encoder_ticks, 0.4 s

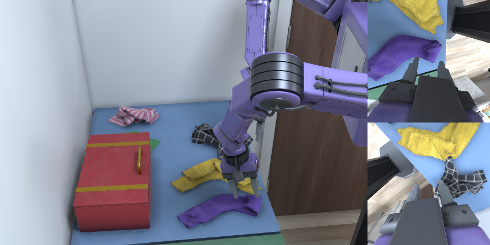R joints 121 18 36 125 -73 -46 28, 354 -106 119, 0 -1 -100, 96 -28 0, 48. L joints 110 14 34 107 -46 -52 -21, 364 112 72, -26 4 -96, -96 12 26, 50. Torso joints 826. Base. Camera 435 950 890, 10 -82 -57, -99 -11 -2
3422,2254,2458,3467,1221,1520,2366,48,3302,2207,2437,3266,1530,1455,1807,50,826,0,0,2048

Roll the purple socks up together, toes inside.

3422,2254,2457,3468,1220,1521,2366,48,3445,2080,2338,3454,1165,1746,2114,55,826,0,0,2048
